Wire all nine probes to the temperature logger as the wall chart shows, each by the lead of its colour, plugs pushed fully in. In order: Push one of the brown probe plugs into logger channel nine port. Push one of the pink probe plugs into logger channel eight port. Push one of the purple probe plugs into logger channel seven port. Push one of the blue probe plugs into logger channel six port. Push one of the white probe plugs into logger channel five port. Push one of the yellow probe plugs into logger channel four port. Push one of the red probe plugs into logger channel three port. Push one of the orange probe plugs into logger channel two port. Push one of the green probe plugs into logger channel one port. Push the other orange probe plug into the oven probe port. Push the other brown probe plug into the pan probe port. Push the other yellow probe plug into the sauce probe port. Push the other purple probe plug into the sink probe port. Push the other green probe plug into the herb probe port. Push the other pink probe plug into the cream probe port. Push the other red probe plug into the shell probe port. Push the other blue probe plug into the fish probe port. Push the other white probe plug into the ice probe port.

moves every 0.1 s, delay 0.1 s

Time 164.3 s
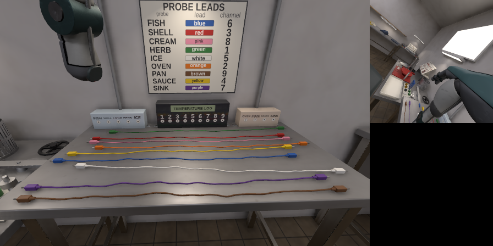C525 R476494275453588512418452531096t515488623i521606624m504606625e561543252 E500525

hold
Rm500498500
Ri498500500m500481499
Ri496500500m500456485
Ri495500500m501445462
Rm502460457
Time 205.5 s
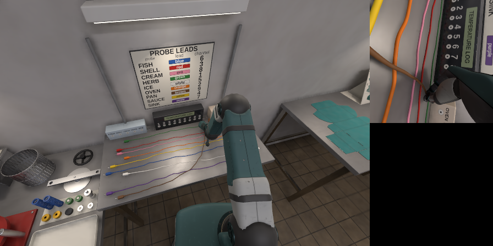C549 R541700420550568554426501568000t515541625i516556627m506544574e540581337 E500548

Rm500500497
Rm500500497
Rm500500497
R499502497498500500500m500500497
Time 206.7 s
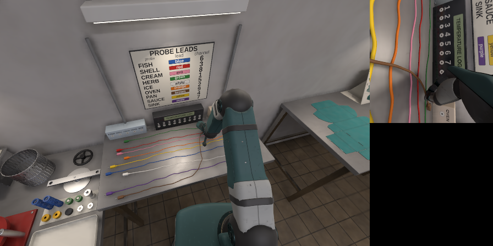C549 R535696412544579543430500571000t515544624i518553626m506545563e538573332 E500548

R482497491494503506500
R480501493494502506500
R481504494494502505500m500500501
R483506495495502505500t502510496i501490496
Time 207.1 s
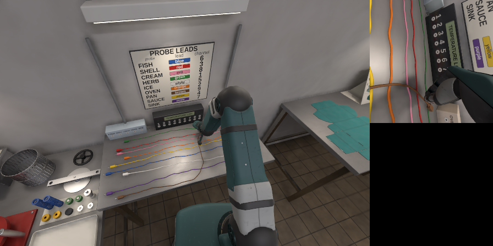C549 R527694407538586534433500574000t514542625i517551626m506545563e535569330 E500548

R486507496496502504500t502512496i501488496m500501500
R488507497496502503500t502509497i501491497m500500499
R490506498497502503500t502513495i502487495m500499500
R493504499498501502500t502512496i502487495m500499501
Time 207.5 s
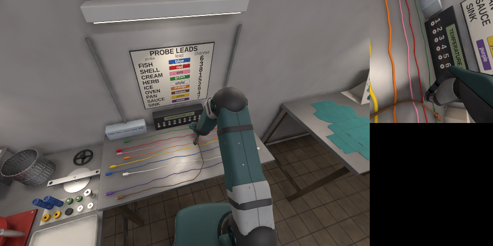C549 R521697405534590527435502576000t514543625i516552626m506545563e532570330 E500548

Rt503510496i502489496m500500499
Rt502504499i501496499
Rt502503499m500500501
Ri501496499m500499504
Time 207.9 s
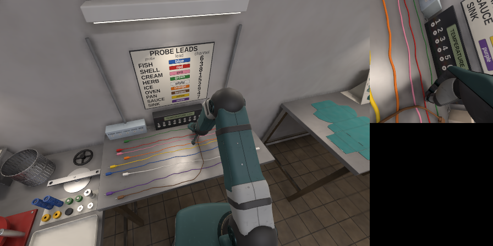C549 R519698405532591525436502577000t513542624i517553626m506545562e531571330 E500548

Rt502503499i501496499m500499505
Rm500500504
Rt501503498m500500503
hold
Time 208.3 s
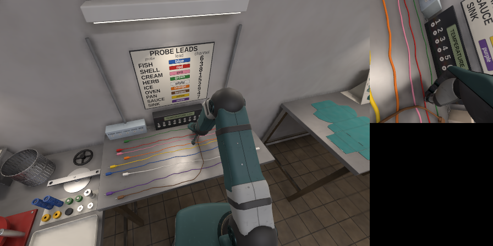C549 R519698405532591525436502577000t514541625i517552626m506544568e531571330 E500548

Rt501504498
R501494501t501503499i500498499
R503483502501499499500t501496500i500505501m500500502
R508479505504498497500t501487500i499514501m500500504
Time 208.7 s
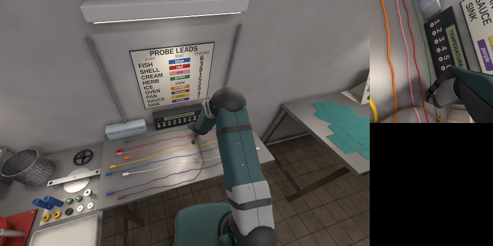C549 R520696405533591525436502577000t514540624i517551626m506544569e532570330 E500548

R516486511507496494500t500485500i498517501m500500505
R521492516509494492500t500489500i498514499
R523495518509494490500i499507499
R523495517509494490500
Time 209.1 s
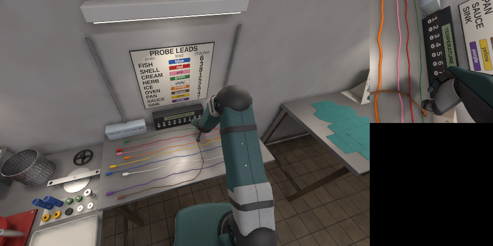C549 R527690411539584537431500572014t514526624i516567626m506544574e534568328 E500548

R520495515508495491500i499501500
R518496513507497492500t501500500
R516497512505498494500
R514497511503499496500t500501500
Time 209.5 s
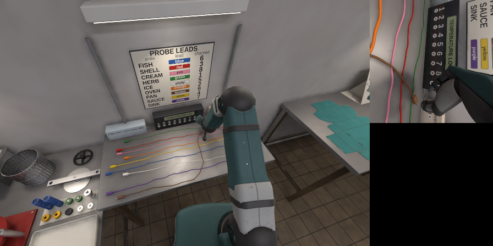C549 R535688418546574549426501568016t515525624i515569626m506544574e538570330 E500548

R511497508502501498500
R507498505
hold
hold
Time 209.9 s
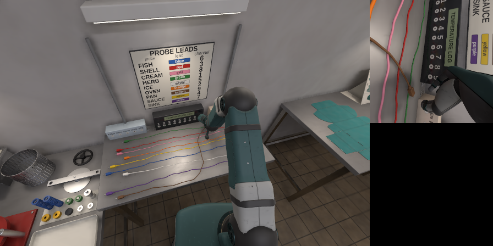C549 R539687421548571550427502568015t515526624i515569626m506544574e540571331 E500548

R501500500
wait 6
R500510500
R499520500499501501500
R499523501
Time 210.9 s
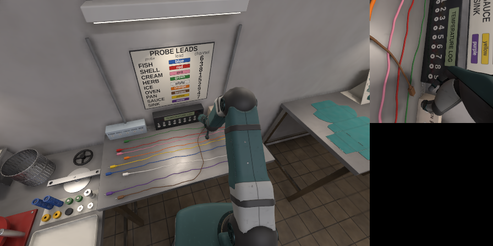C549 R539688422548571550427502568015t515526624i515569626m506544574e540572332 E500548

R499521500
R500517500
R500514499499500500500
R500508499
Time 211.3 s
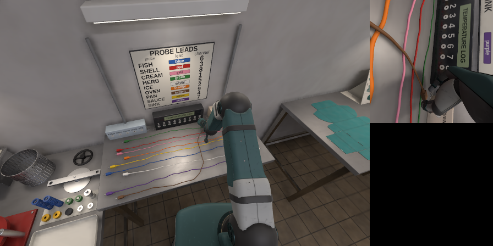C549 R539698422548572549427501569015t515526624i515569626m506544574e540579336 E500548

R499502500
hold
Rt500503501i500495500
hold
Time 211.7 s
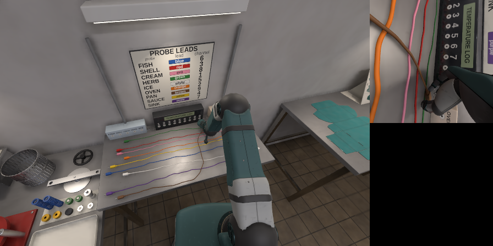C549 R539700421548573549427502569015t515526624i515569626m506544574e540580337 E500548

Rt500504500i500494500
Rt500505500i501494500
Rt500506500i501494500
Ri501494500
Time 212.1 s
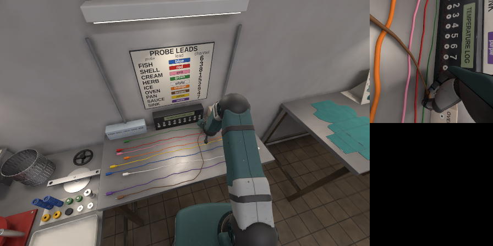C549 R539700421548573549427502569007t515530625i515562626m506544574e540580337 E500548

Rt500505500i501494500
Rt501507498i501493498
Rt502519493i503481492m500500497
Rt504530486i506471484
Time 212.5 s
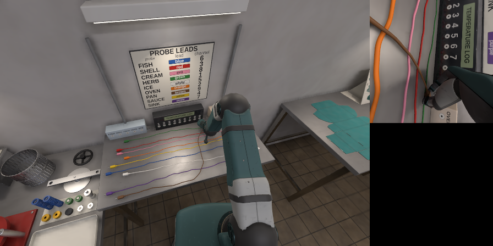C549 R539700421548573549427502569001t515534625i516558626m506544574e540580337 E500548

Rt504532484i507468482m500500497
Rt504533484i507467482m500500497
Rt503529487i506470485m500500497
Rt503522491i505476489m500500497
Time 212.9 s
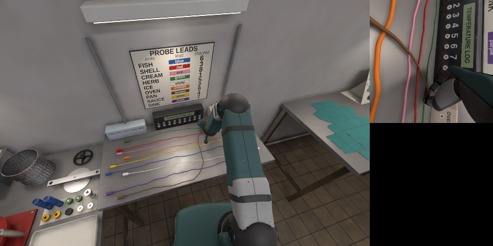C549 R539700421548573549427502569000t515536624i516557626m507544570e540580337 E500548

Rt502515495i503483494m500500497
Rt501508498i502491497m500500499
Rt500501500i500499500m500500502
Rt500498500i500502500m500500502
Rt500497499i499504499
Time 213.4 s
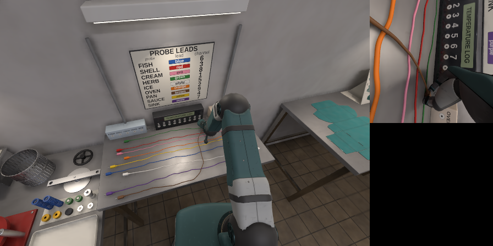C549 R539700421548573549427502569002t515534625i516558626m507544568e540580337 E500548

Rt500492499i499509499m500500502
Rt500492500i499509499
Rt501496500i500506500m500499503
Ri500501500m500500502
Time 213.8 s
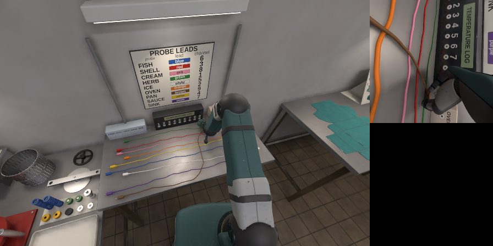C549 R539700421548573549427502569012t515527624i515566625m507544571e540580337 E500548

Rm500500502
Rm500500502
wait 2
R500500499499501502500
R500499498498502503500t500504500i500496500
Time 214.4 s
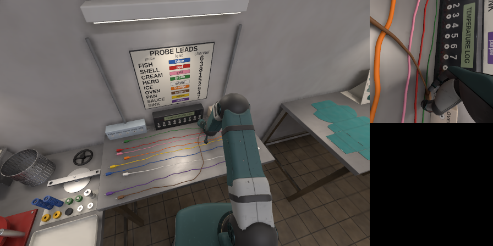C549 R539700421548573549427502569014t515527624i515567625m507543574e540580337 E500548

R500499499498502502500
Ri500496500
Rt499503500i500496500
Ri500496500
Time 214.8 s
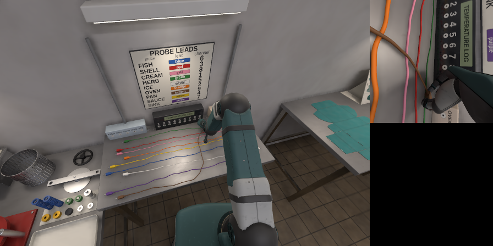C549 R539700421547575546429502570008t515530624i515563625m507543574e540580336 E500548

Rt500503500i501496500
Rt500503500i500495500
Rt500503500i500495500
Rt500499500i500499499
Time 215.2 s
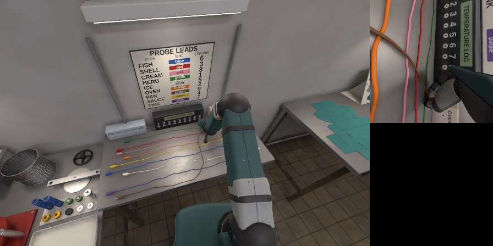C549 R539700421547575546429502570003t515533624i516559626m507543574e540580336 E500548

Rt501511496i502488495m500500498
Rt503524490i504477489m500500497
Rt504532486i506471485m500500497
Rt504530487m500500497
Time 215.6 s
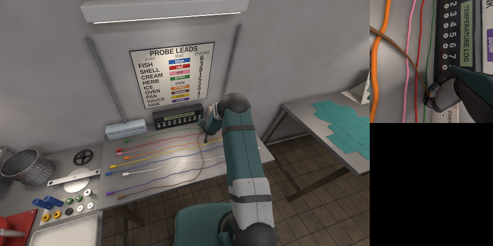C549 R539699421547575546429502570000t515535623i518557625m507544572e540580336 E500548

Ri504470484m500500497
Rm500500497
Rt505529486m500500497
hold
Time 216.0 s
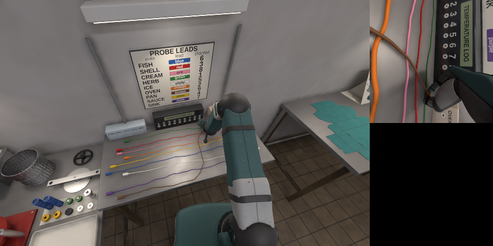C549 R539700421547575546429502570000t514535623i516556625m507544568e540580336 E500548

R500498500m500500497
R500490500
R499481499500498498500m500500497
R499480497499495494500
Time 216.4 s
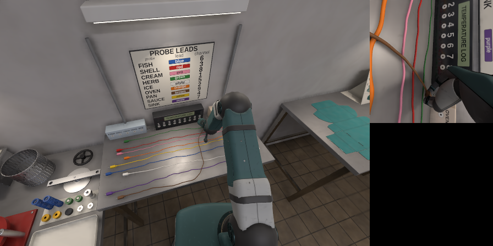C549 R539697421547575546429502570000t513536623i516557625m507544565e540578335 E500548

R499483496497492491500
R498487497497490489500m500501499
R498489496497489488500
R498491495496489488500
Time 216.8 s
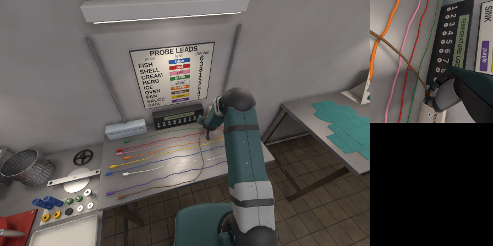C549 R538689420552569550421515560000t513536623i516557625m507544563e539572332 E500548

R498491495496488487500
R498493495497488487500
R498495494497488488500
R497496494497488488500
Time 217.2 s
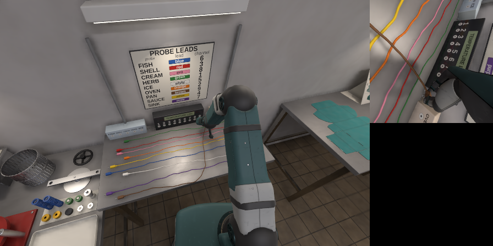C549 R537686417554562557416533544000t513536623i516557625m507545563e538568329 E500548

R496498494497487488500
R495501495497487488500
R494503495497487489500
R494504494497487489500
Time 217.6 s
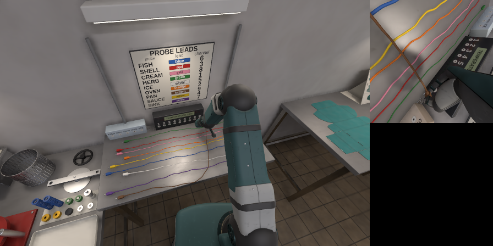C549 R535685415553555565417550525000t513536623i516557625m507545563e537566328 E500548

R495505494497487489500
R495506495497486489500
R496508496497486489500
R496509500497487490500
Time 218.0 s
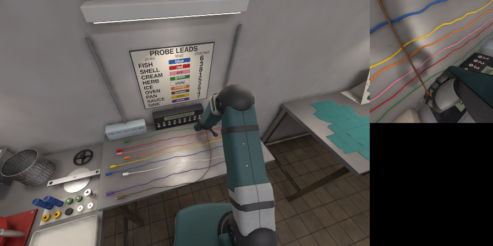C549 R533687413547549574424564506000t513536623i516557625m507545563e535567328 E500548

R496510505497488491500
R495510514498492494500
R493508521499495497500
R494506520
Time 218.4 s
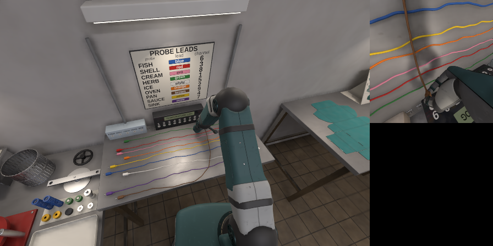C549 R530692418541547579432573492000t513536623i516557625m507545563e534571331 E500548

R495504515
R497502508
hold
hold
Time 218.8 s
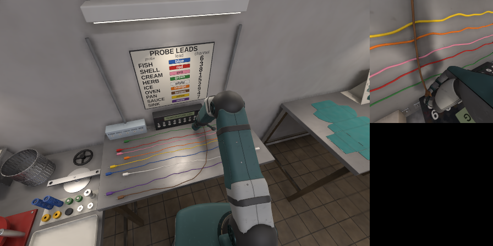C549 R529693423540547579432573491000t513536623i516557625m507545563e533576333 E500548

hold
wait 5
R501499502500498498500
R502499503499497497500
hold
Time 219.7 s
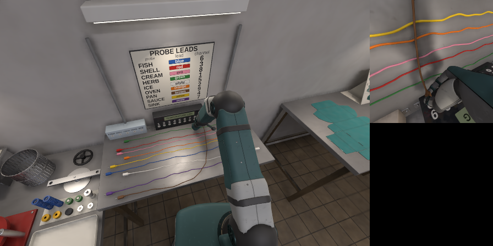C549 R529693423539546580433574490000t513536623i516557625m507545563e533576333 E500548

hold
hold
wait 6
R500499501
R500499502499500500500
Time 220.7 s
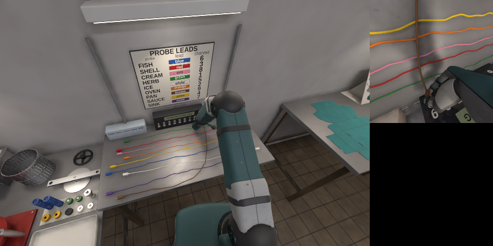C549 R529693424539546580434574489000t513536623i516557625m507545563e533576334 E500548

R499500503t506528487i506469483
R499500504
R499500505
R499500505
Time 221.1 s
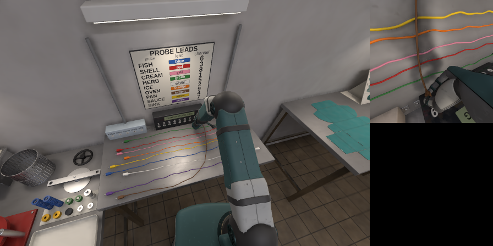C549 R529693425539547579434574488000t514536623i516557625m507545563e533577334 E500548

R498500505
R498500505
hold
hold
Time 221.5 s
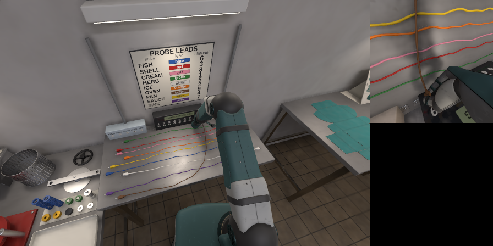C549 R528693427539547579434574488000t515536623i516557625m507545563e533578335 E500548

hold
R499499503
R499499504
R499499505
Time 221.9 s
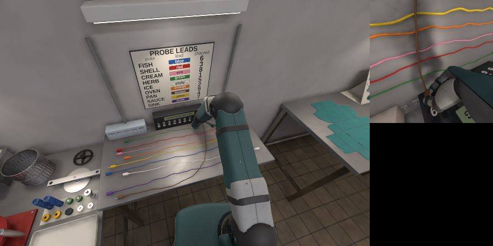C549 R528693427539547579434574488000t515536623i516557625m507545563e533578335 E500548

R500499504
R500499504t503528487
hold
hold
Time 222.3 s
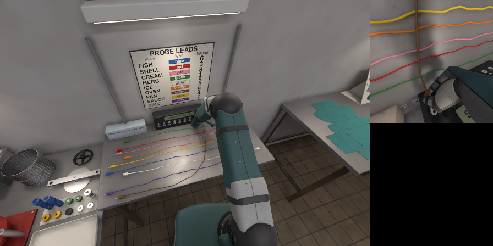C549 R528693428539547579434574488000t515536623i516557625m507545563e533578335 E500548

R499498506
R499497508
R499497509
R499498511
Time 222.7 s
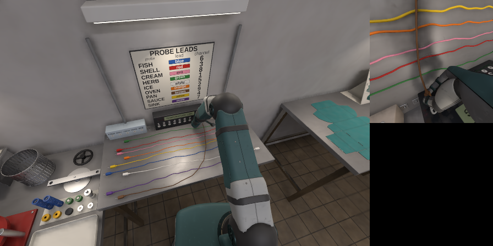C549 R528693428539548579434574488000t515536623i517557625m507545563e533578335 E500548

R499498512
R499498511
Rt503529486i505470484
hold
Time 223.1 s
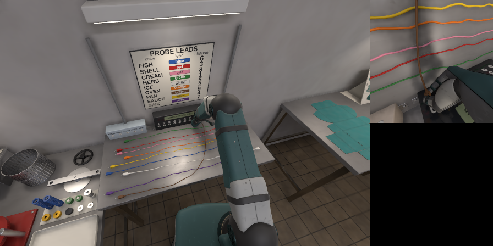C549 R527693430539548579434574487000t516536623i517557625m507545563e533579336 E500548

hold
R500499504t501515495i502484494
R500500500t499500500i499500500
R500500500t500498500i499502500
Rt500496500i499504500
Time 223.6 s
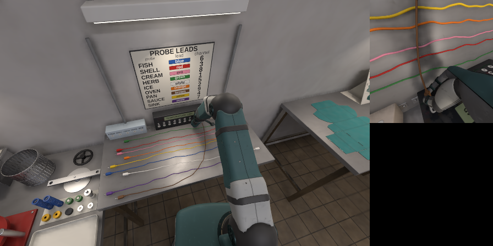C549 R527692429539547579434574488001t516535623i517558626m507545563e533579335 E500548

Rt500496500
hold
R500499498t500496500i500504500m500500502
R497494491i499504500
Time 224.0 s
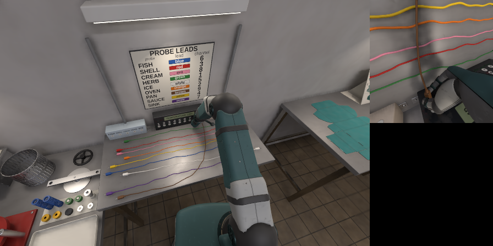C549 R527692429539547579434574488007t516531623i516562626m507545563e533579335 E500548

R495486483500501502500t500497501i499504500m500498507
R498478480501506505500m499498508
R502474481502510508500m499500507
R505473482502512509500
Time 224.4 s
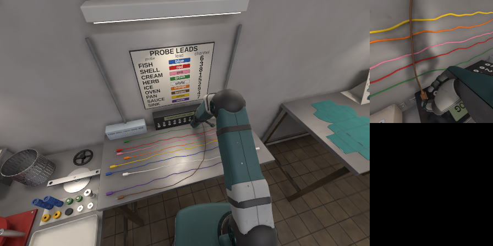C549 R526687423540548578431572491012t515527624i516566626m507543570e533572331 E500548

R508474483501513510500m500500502
R512478487501515510500m500500502
R517484492502515510500m500500501
R522490496502515509500
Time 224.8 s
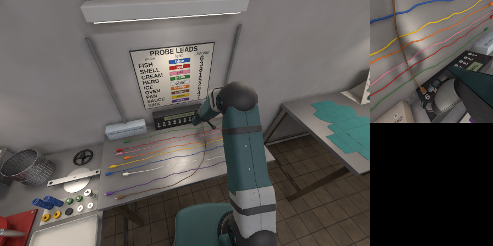C549 R530676416548552571421561508013t515527624i516567626m506543574e535561323 E500548

R525495499502515509500
R527498502502515509500
R528500503502515508500
R529501503502515508500
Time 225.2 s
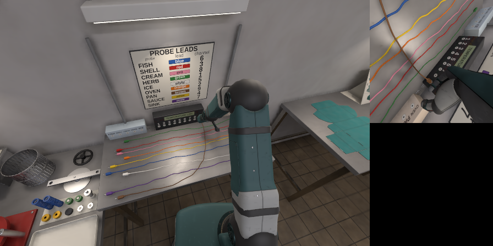C549 R540673415555558560418549529013t515527624i516567626m506543574e539558321 E500548

R530501504502515509500
R530501504503515509500
R530501503503515508500
R530501503503515509500
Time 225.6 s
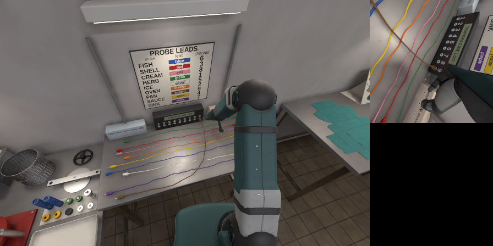C549 R553674416560564549421537549013t515527624i516567626m506543574e545559322 E500548

R530501504503515509500
R530501504504515508500
R530502503504515508500
R530503502504514509500
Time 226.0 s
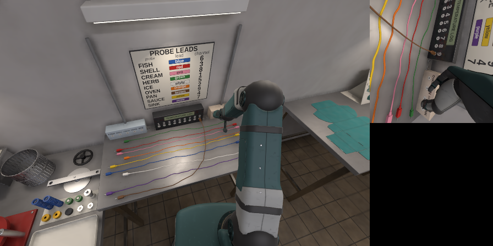C549 R566675417561570538430523568013t515527624i516567626m506543574e551561323 E500548

R530505503504514509500
R529507503505514509500
R528510502505514509500
R526512502505513509500
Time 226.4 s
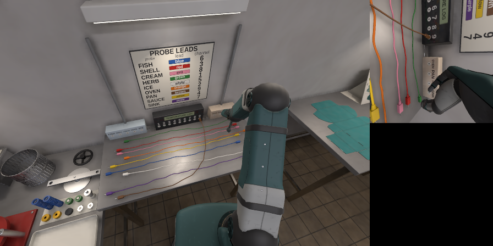C549 R577677418558575530443512581013t515527624i516567626m506543574e556564325 E500548

R523514502504512508500
R520514502504510506500
R518512501503507504500
R514509501502505502500
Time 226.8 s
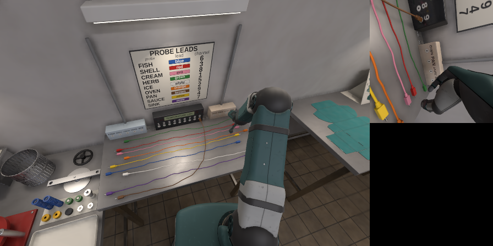C549 R587682419553581524459500591013t515527624i516567626m506543574e562569328 E500548

R510507500
R505504500500501500500
R502502500
hold
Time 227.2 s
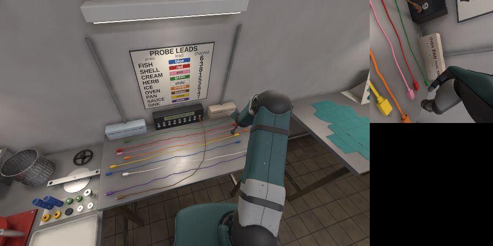C549 R593686419552582523465496594013t515527624i516567626m506543574e564572330 E500548

hold
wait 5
R500510501498500501500t500503499i500497499
R500521501496501502500t501509498i501491498m500500498
R500525501496501503500t500504499i500496499m500501500
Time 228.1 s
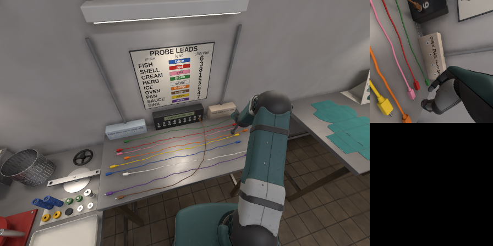C549 R593687419552582522465497594013t515527624i516567626m506543574e564574331 E500548

R500523501496501502500t501509498i501492498m500500498
R500519500t499496501i499504501m500500501
R500514500
R500508500t499494502i499506502
